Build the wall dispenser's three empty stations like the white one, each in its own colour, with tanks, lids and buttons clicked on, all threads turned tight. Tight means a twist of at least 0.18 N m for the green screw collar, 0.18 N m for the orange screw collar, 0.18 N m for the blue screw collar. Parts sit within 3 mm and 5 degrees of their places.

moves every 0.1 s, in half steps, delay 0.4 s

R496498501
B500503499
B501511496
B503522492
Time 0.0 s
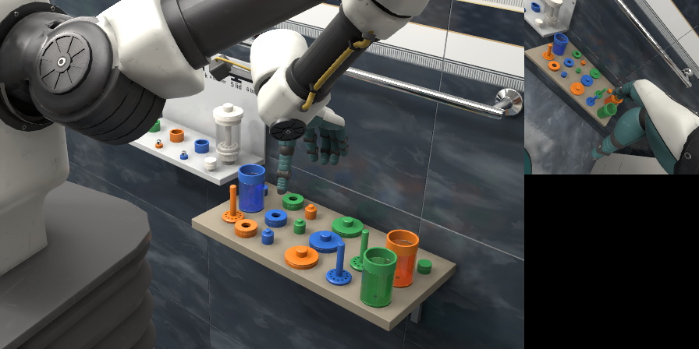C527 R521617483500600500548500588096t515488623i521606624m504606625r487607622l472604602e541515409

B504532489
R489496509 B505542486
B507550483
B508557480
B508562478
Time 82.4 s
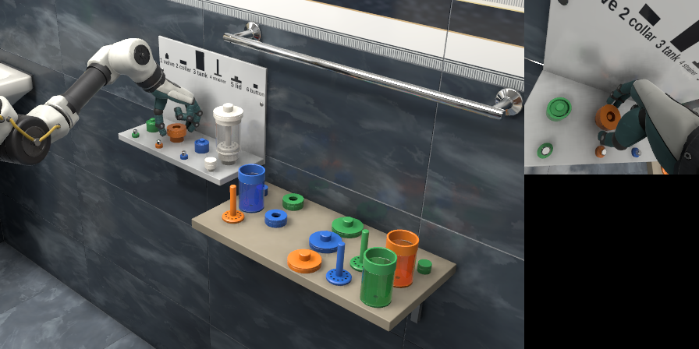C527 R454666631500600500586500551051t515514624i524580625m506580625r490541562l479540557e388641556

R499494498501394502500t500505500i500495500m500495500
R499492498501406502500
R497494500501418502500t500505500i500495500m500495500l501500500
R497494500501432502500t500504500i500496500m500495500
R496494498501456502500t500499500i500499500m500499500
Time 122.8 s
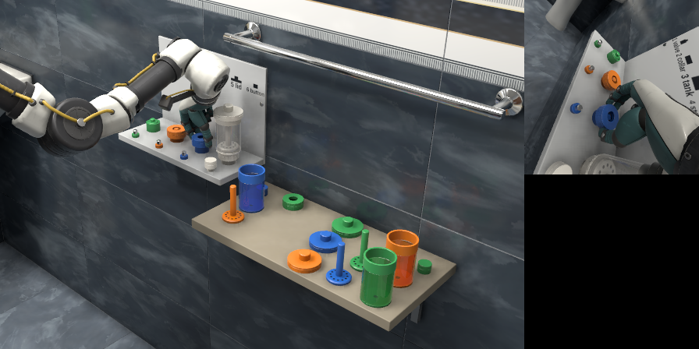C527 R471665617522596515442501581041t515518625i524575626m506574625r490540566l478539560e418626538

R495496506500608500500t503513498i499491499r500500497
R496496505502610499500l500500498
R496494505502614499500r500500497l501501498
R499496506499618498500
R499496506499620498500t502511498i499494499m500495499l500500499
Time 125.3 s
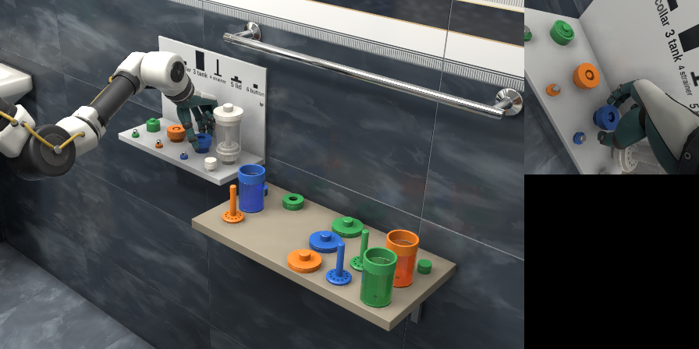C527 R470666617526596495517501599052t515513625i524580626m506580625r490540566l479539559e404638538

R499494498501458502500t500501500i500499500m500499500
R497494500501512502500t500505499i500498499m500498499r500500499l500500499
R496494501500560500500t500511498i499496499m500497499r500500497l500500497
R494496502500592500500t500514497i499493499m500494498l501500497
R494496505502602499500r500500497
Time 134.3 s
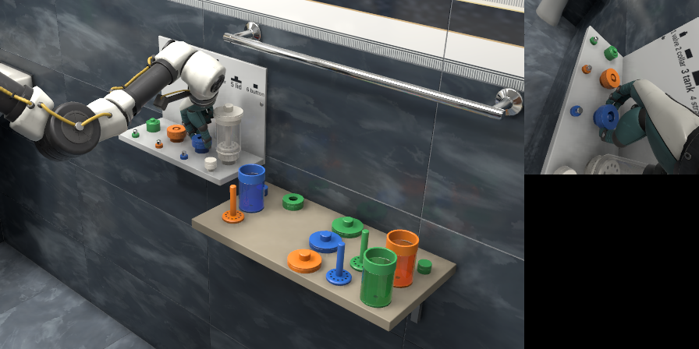C527 R470666617524597510457501590040t514519625i524575625m507574625r490540565l479539558e417627537

R499494506499612498500r500500497l500500498
R499494506499618498500
R499494506499622498500t501508499i499495499m500496499r500500499
R501494504499622498500t500502500i500499500m500499500r500500501l500500501
R501494504498606497500t500498500i500502500m500502500
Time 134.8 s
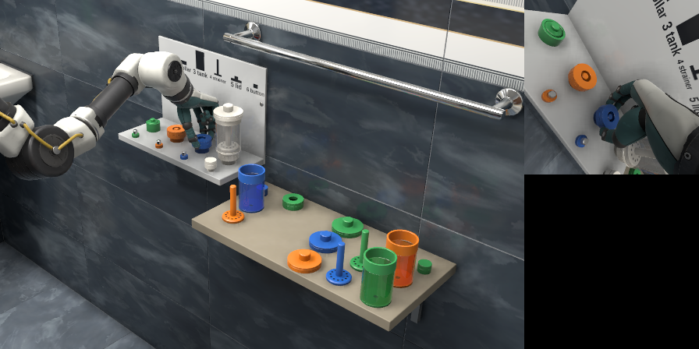C527 R470666617522597488544501590038t515520624i524574625m506574625r491540561l479540555e403639539

R498494501498564497500t500497500i500504500m500504500
Rt500496500i500505500m500505500
hold
Rt500497500r500500502l500500501
R497496500500498500500m500501500l500499502
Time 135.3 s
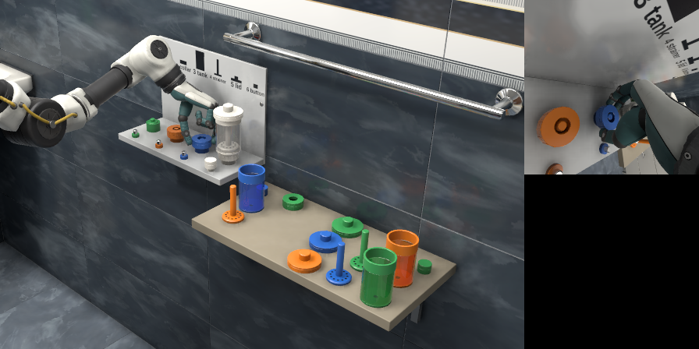C527 R470666618504597475599500516042t514518624i524575626m506575625r491540560l479540555e394634563

R496496501500464500500t501499500l500499504
R494496499500418500500r500500502l501499503
R494496495500388500500
R494496492500380500500r500500502l500500501
R495496494502380499500r499500502
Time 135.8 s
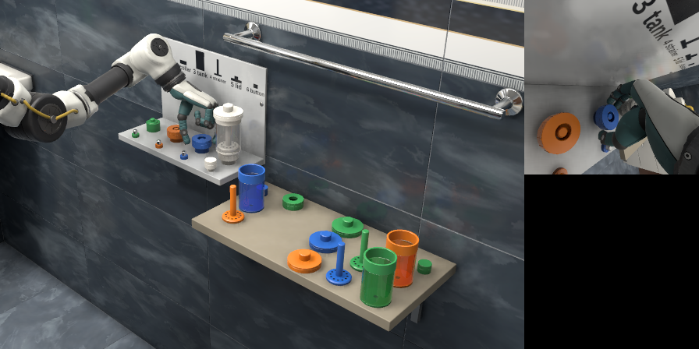C527 R470666618504597474599500514050t514514624i524580626m506579625r491540562l478539556e394632566

R494496495503384500500
R495494496501390502500
R496494495501390502500
R498496494501392502500t500505500i500495500m500495500
R500496493501394502500
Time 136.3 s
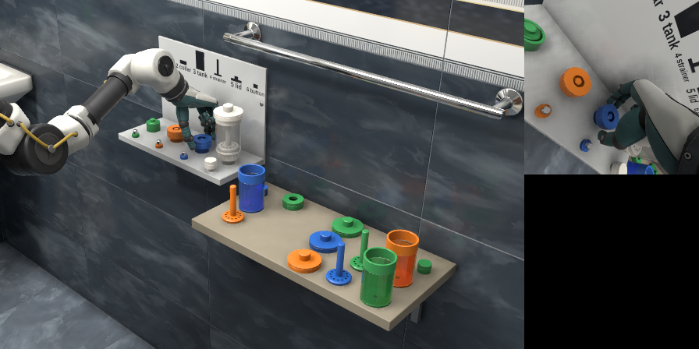C527 R470666617523596487547500588050t515514624i524580626m506579625r490540565l478539559e399640545

R501494494501402502500t500505500i500495500
R499492498501434502500t500504500i500496500m501500500
R497492500501474502500i500498500m500499500
R494496499501528502500t500508499i499496499m500496499r500501498l501501498
R496496501500572500500t501514497i499494498m500493498r500500497
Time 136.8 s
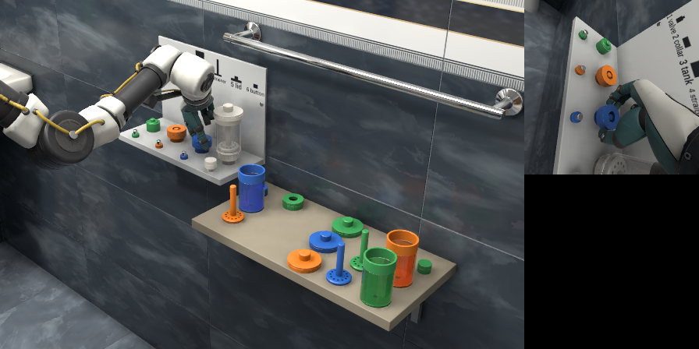C527 R470666617525596508467501594044t515517624i524576626m506576625r490540565l478539559e415630535

R494496502500596500500l501501497
R494496505502604499500t502514497i499492499m500492498r500500497
R495496506502606499500i499491499r500500497l501500498
R496494505500610500500l500500498
R498494507500612500500t503514498r500501497l500500498
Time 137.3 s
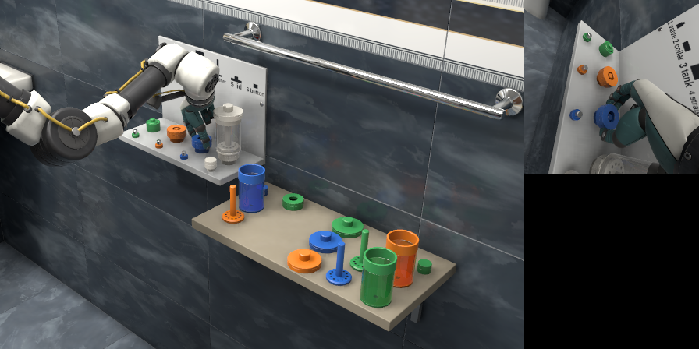C527 R470666617525597507468501595039t514520624i524575625m506574625r490540563l479540558e416629535

R499496506499618498500
R499494506499620498500t502511498i500494499m500495499r500500498l500500499
R501496504499622498500t500504500i500498500m500499500r500499501
R501494504498616497500t500499500i500501500m500501500l500500501
R500494503498576497500t500497500i500504500m500504500
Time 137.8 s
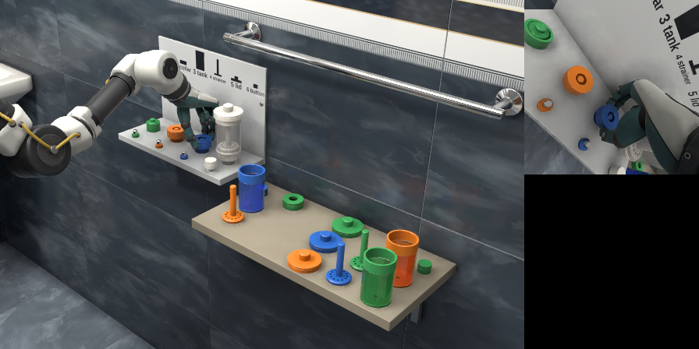C527 R470666617520597486556501583039t514519624i524574625m506573625r490540559l479540554e401639542

R497494500499526498500t500496500i500505500m500505500
R495496496500462500500
R494496495500412500500t500498500r500500502l501500501
R492496493499384498500t501499500i500501500m500501500l500500502
R494494495499380498500t501499500m500501500l500500503
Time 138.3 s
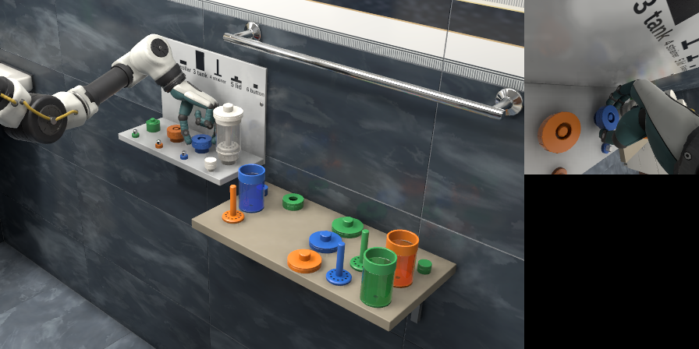C527 R470666618503597475599500513044t514517624i524576625m506576625r490540560l478540555e394633565

R495496496500382500500r500500502l500500502
R495496496501384502500r500500502l500500502
R496496495501388502500r500500502
R498494494503392500500r500500502
R498496494501394502500t500505500i500495500m500495500r500501502l501499501
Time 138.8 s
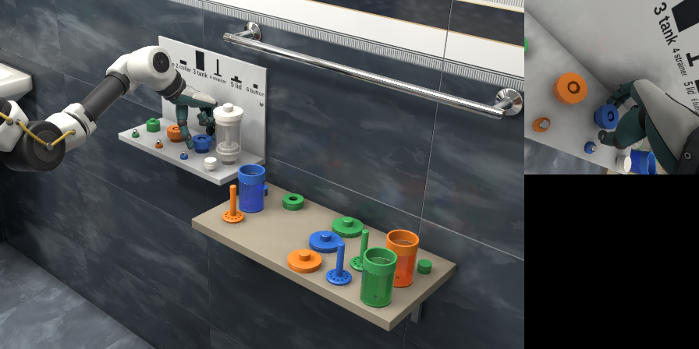C527 R470666617521596483561501579050t515514624i524579625m506579625r490540562l478540557e396640548

R501494494501394502500l501499501
R500494497501406502500t500505500i500495500m500495500
R499494498502440503500t500505500i500499500m500496500r500500501
R497494500501486502500i499498499m500498499
R497494500500538500500t500510498i499496499m500497499r500500497l500500498
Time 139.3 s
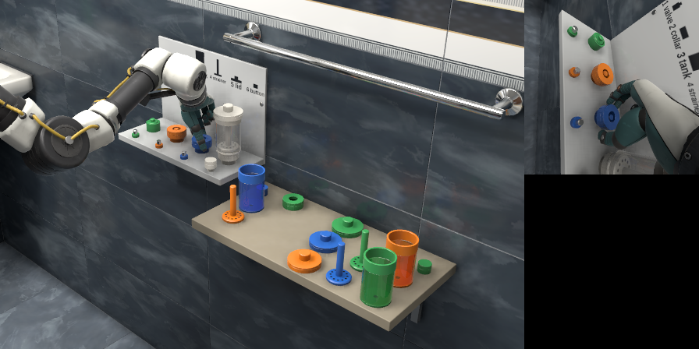C527 R470667617526596504480501598049t515514624i524579625m506579625r490540565l478540559e412633534

R496494501500578500500t501514497i499493499m500495498l501500497
R494496502500598500500t501513497
R494496505502604499500t501513497i499491499m500492498r500500497l501501497
R496496505502608499500r500500497
R498494507500610500500l500500498
